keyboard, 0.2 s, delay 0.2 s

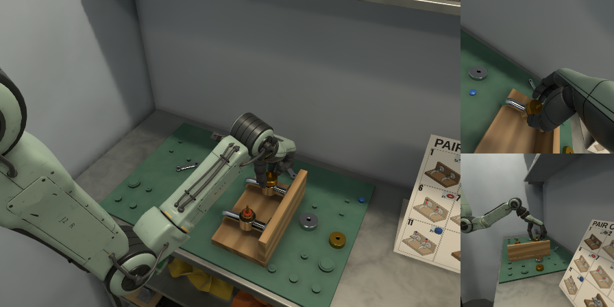R 80 726 728, 0 100 0, 56 0 83, 41, tips 20 26 148, 31 86 150, 9 86 150, -13 49 79. Base. Camera 841, -2 66 75, 100 3 0

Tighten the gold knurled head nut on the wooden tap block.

> a1 q17 x1
